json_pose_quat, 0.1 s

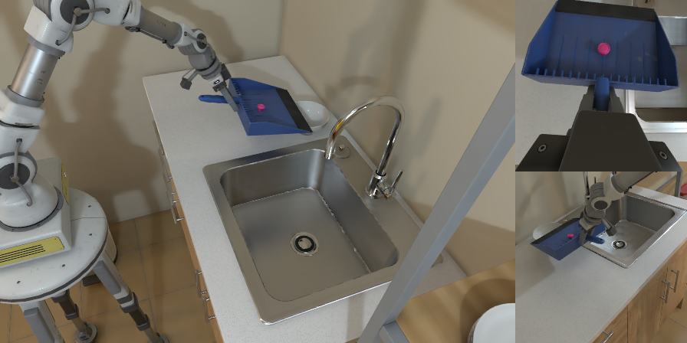R 601 202 1061, 46 -3 -89, -7 -100 0, 22. Camera 295 -740 1768, 27 65 -71, 93 -35 4
{"arm": {"position": [0.601, 0.202, 1.061], "rotation": [0.007, 0.971, -0.037, 0.235], "gripper": 0.022}}

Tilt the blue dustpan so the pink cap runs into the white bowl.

{"arm": {"position": [0.608, 0.202, 1.085], "rotation": [0.002, 0.983, -0.035, 0.181], "gripper": 0.000}}
